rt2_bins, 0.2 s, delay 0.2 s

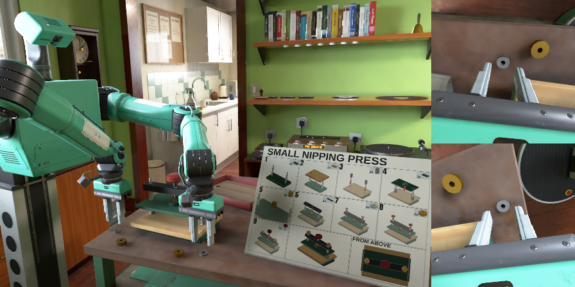R 385 -41 47, 1 0 -100, -100 -1 -1, 38. L 697 -37 46, 0 1 -100, -100 -1 0, 38. Base. Camera 1148 -758 483, -48 85 -21, 88 48 -3

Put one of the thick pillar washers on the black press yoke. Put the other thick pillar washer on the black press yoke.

0 128 128 119 128 128 128 168 128 128 119 128 128 128 168 128 128 128
